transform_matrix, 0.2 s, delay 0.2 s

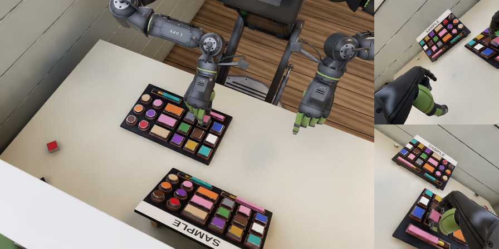R 462 8 50, 14 14 -98, 99 0 14, 14, tips 16 26 124, 15 66 125, 7 45 63, -10 43 56, -22 42 51. L 389 270 124, 0 0 -100, -100 0 0, 48, tips 15 -4 125, 15 -89 125, 6 -44 74, -10 -40 66, -22 -39 59. Base. Camera 1008 226 965, -47 -24 -85, -45 89 0
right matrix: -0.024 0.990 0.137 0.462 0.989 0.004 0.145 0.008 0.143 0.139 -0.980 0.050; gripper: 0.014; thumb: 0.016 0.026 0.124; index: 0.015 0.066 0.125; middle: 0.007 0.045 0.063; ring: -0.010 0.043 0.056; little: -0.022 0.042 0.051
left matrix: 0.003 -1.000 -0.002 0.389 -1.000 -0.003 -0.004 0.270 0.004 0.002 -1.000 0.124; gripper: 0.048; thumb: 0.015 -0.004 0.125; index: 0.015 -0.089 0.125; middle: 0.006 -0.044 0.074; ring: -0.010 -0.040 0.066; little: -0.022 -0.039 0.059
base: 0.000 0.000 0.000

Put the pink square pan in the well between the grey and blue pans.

right matrix: -0.039 0.989 0.144 0.462 0.989 0.018 0.144 0.008 0.140 0.148 -0.979 0.035; gripper: 0.000; thumb: 0.017 0.037 0.121; index: 0.017 0.055 0.122; ring: -0.011 0.043 0.056; little: -0.021 0.042 0.051
left matrix: 0.003 -1.000 -0.002 0.389 -1.000 -0.003 -0.003 0.270 0.003 0.002 -1.000 0.124; gripper: 0.047; little: -0.021 -0.039 0.059
